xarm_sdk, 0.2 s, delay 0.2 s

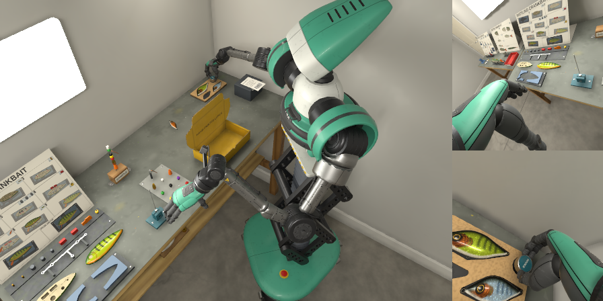R 220 -838 36, 0 1 -100, 56 -83 -1, 29, tips 15 25 124, 23 68 125, 6 69 125, -10 43 56, -22 42 51. L 498 195 281, 0 0 -100, -100 0 0, 96, tips 15 12 123, 21 -106 124, 4 -106 125, -13 -107 122, -28 -104 102. Base. Camera 487 845 1230, -13 -67 -73, -97 23 -4
right.set_servo_cartesian([220.4, -837.8, 36.3, -179.5, 0.0, 34.3])
right.set_gripper_position(257)
right.move_thumb(15.0, 24.5, 124.3)
right.move_index(23.4, 68.0, 125.0)
right.move_middle(6.4, 69.0, 125.2)
right.move_ring(-10.1, 43.4, 55.8)
right.move_little(-21.9, 41.9, 51.0)
left.set_servo_cartesian([498.5, 194.6, 281.2, 180.0, 0.0, -90.0])
left.set_gripper_position(850)
left.move_thumb(15.0, 12.0, 123.1)
left.move_index(21.1, -105.7, 124.2)
left.move_middle(4.0, -106.2, 125.3)
left.move_ring(-12.6, -106.9, 121.5)
left.move_little(-28.1, -104.4, 102.2)
base.move(0.0, 0.0, 0.0)

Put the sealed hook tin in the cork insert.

right.set_servo_cartesian([221.4, -837.9, 33.6, -179.6, 0.0, 34.3])
right.set_gripper_position(124)
right.move_thumb(16.2, 34.8, 121.9)
right.move_index(22.8, 63.8, 124.1)
right.move_middle(6.3, 63.6, 123.4)
right.move_ring(-10.1, 43.1, 55.7)
right.move_little(-21.3, 41.1, 51.6)
left.set_servo_cartesian([498.5, 194.8, 281.2, 180.0, 0.0, -90.0])
